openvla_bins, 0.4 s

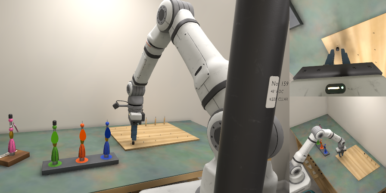R -51 186 941, -6 99 15, -18 -16 97, 22. Base. Camera 376, 6 -99 -15

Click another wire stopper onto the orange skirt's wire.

127 139 130 128 128 128 51 128 128 128
